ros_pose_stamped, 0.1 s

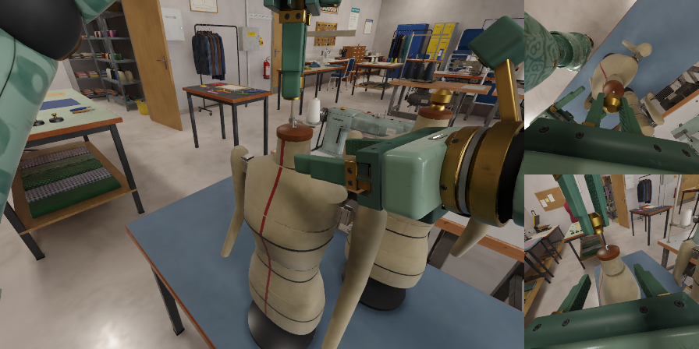R 448 90 459, 44 85 -28, 89 -46 -1, 77. L 472 155 530, 0 -2 -100, 97 25 0, 26. Base. Head 29 30. Camera 189 43 577, 76 42 -50, 48 -88 0
right_pose: {position: {x: 0.4477, y: 0.0904, z: 0.4590}, orientation: {x: -0.685, y: -0.411, z: -0.512, w: 0.316}}
right_gripper: {position: 0.0769}
left_pose: {position: {x: 0.4720, y: 0.1550, z: 0.5301}, orientation: {x: 0.610, y: 0.792, z: -0.007, w: 0.005}}
left_gripper: {position: 0.0264}
base: {forward: 0.0000, left: 0.0000, turn_left: 0.000}
head: {pan: 0.503, tilt: 0.525}

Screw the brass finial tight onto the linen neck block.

right_pose: {position: {x: 0.4496, y: 0.1043, z: 0.4560}, orientation: {x: -0.676, y: -0.418, z: -0.515, w: 0.322}}
left_pose: {position: {x: 0.4775, y: 0.1507, z: 0.5144}, orientation: {x: 0.608, y: 0.794, z: 0.003, w: 0.002}}
left_gripper: {position: 0.0000}
